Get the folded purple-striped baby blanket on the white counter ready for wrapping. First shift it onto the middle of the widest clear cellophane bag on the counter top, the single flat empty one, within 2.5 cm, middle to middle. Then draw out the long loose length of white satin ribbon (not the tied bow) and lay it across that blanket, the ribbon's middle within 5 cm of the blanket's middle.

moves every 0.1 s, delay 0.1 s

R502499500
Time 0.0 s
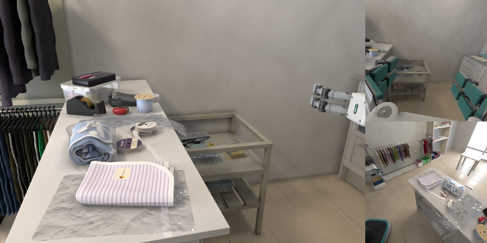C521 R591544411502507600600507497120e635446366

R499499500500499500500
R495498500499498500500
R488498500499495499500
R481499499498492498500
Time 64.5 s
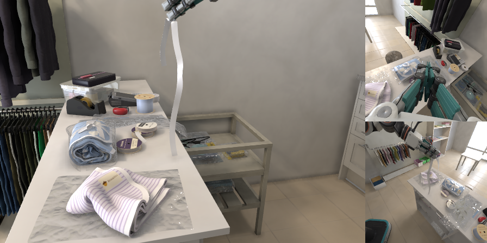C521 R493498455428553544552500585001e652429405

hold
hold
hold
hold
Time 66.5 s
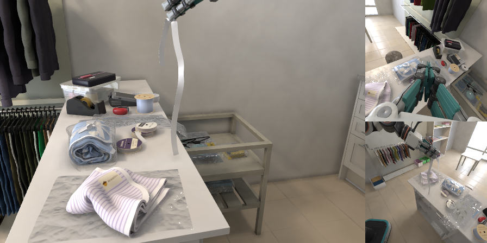C521 R493498455428553544552500585001e652429405

hold
hold
hold
hold
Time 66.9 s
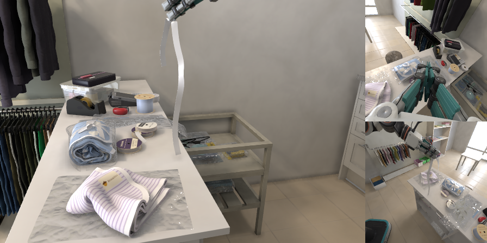C521 R493498455428553544552500585001e652429405

R500501497
R499504493
R496509487500499500500
R493514480500498500500
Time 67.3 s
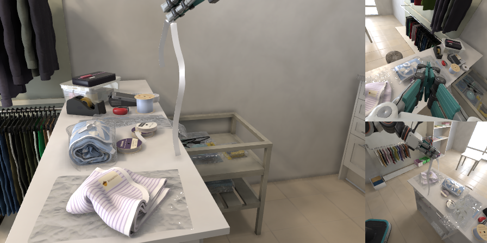C521 R492500453427553544552500586001e650430404

R489519472500497500500
R486523466500497500500
R485524463500497500500
R485525461499497500500
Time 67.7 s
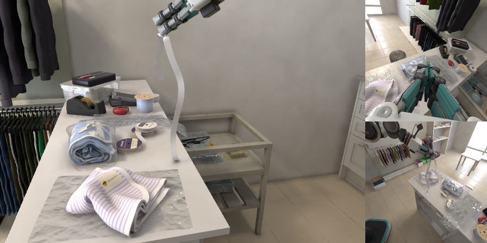C521 R486510440426553541548500588001e643434401

R485524461499497500500
R485523462500497500500
R485523462500497500500
R485525461499497500500
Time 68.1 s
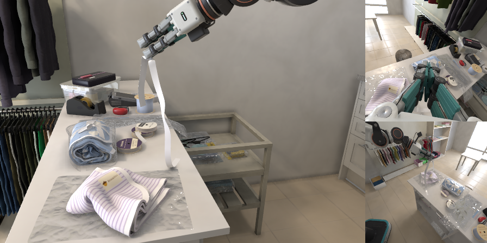C521 R478521423424553538544500590001e635441395

R484525461499497500500
R484525462500497500500
R485526461500496500500
R486526461500496500500
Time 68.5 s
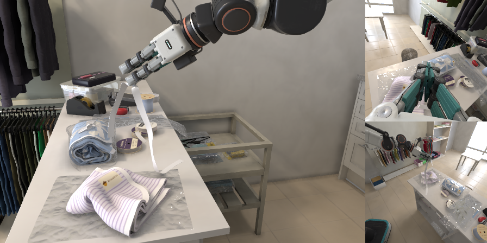C521 R470533406422553534540500591001e626451389

R486525462500497500500
R485526462499497500500
R486527465499497500500
R487528468500497500500
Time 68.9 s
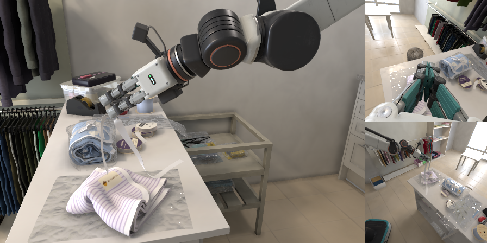C521 R462548387421553530536500593001e618462382

R488529472500497500500
R490530476
R493531482499498500500
R496531486
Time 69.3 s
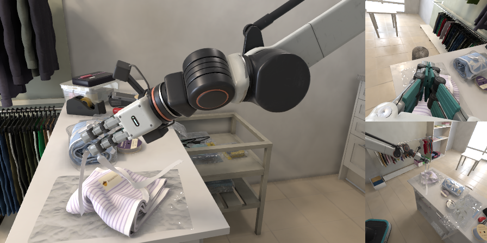C521 R457560377420553528533500594001e612476377

R499530489500499500500
R502528491
R506528493
R508528494
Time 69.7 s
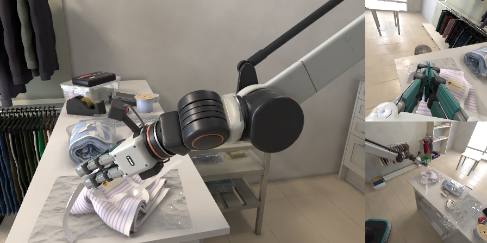C521 R456574372420553527532500595001e609485375

R509527494
R508525494
R507521495
R506516497
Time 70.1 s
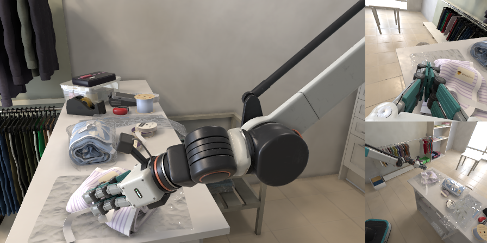C521 R459588369419553527532500595001e608492373

R505510499
R504506499
hold
hold
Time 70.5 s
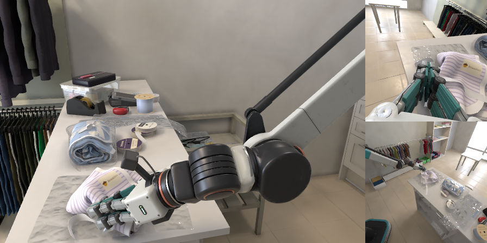C521 R461592368420553527532500595001e607494372

hold
hold
hold
hold
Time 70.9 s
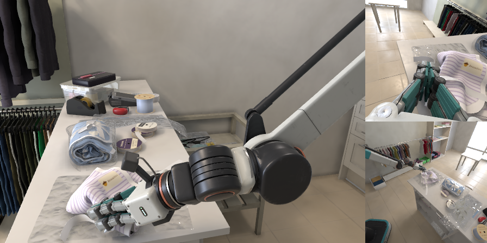C521 R461592368420553527532500595001e607494372

hold
hold
hold
R503496501500499500518
R504494501500499500539
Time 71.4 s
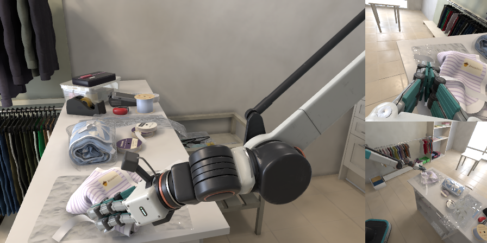C521 R461592368420553527531500595001e607493373

R503494501
R502494500500500500535
R502492500
R504489500500501501511
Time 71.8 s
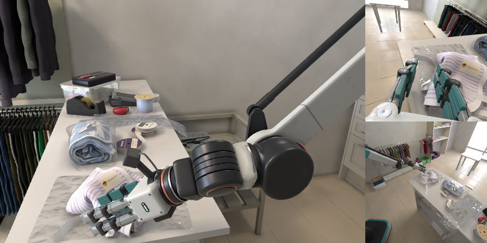C521 R461590368420553526531500595044e608491373

R506481499
R508473498500500500516
R511468501
R515465505500500500518
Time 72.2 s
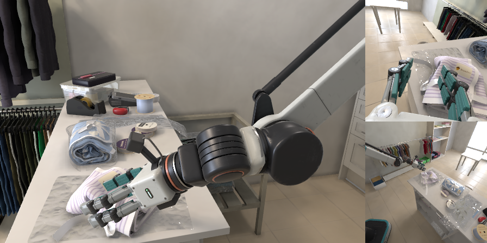C521 R464579368420553527532500595070e611481373

R519467512
R524470518500500500516
R528473524
R531475528500500500515
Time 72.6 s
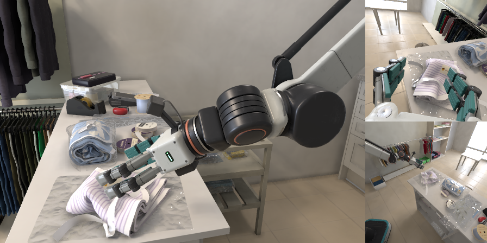C521 R476565377420553527531500595098e618465377

R532475529
R531476529500500499512
R528479525
R523483521
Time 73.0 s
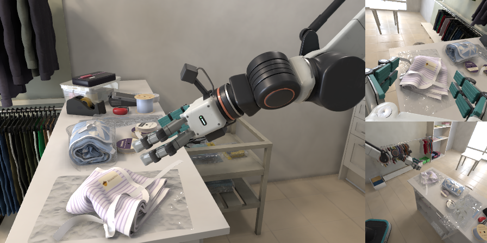C521 R489556388420554526531500595117e627450383

R516488514
R510492509
R505495505
hold
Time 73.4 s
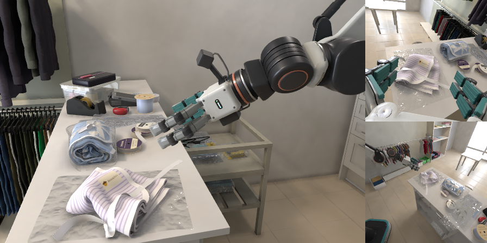C521 R492554392420554526531500595117e630446385

hold
R502498500
hold
hold
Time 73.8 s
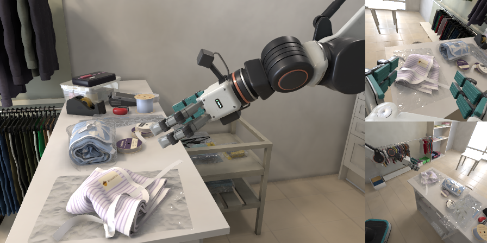C521 R492554392420554526531500595117e631446385

hold
hold
hold
hold
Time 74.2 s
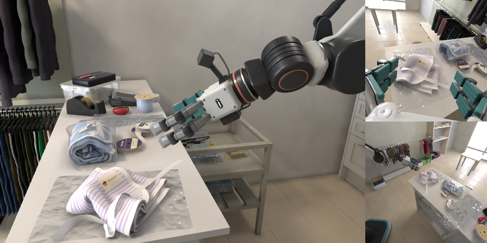C521 R492554392420554526531500595117e631446385

done
